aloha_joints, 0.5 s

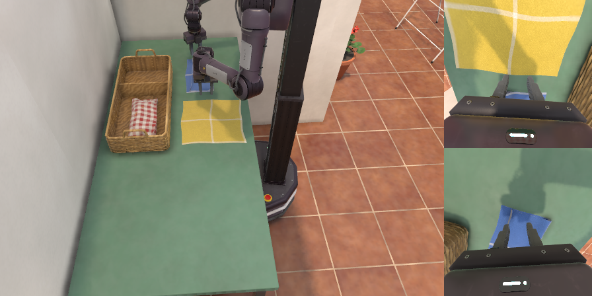R joints 5 44 -27 86 -67 -44 -32, 372 -310 63, 0 0 -100, -84 -54 0, 36. L joints -1 13 -47 92 -45 -78 10, 277 5 61, 1 0 -100, 99 14 0, 39. Torso joints 939. Base. Camera 79 1256 1149, 6 -64 -76, -100 -10 0
[-0.012, 0.232, -0.812, 1.610, -0.791, -1.363, 0.177, 0.35, 0.091, 0.768, -0.471, 1.506, -1.166, -0.775, -0.567, 0.33, 0.939, 0.000, 0.000, 0.000]

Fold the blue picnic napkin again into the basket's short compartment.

[-0.181, 0.580, -0.849, 1.887, -0.726, -1.236, 0.237, 0.35, 0.133, 0.844, -0.581, 1.534, -1.139, -0.705, -0.945, 0.36, 0.939, 0.000, 0.000, 0.000]
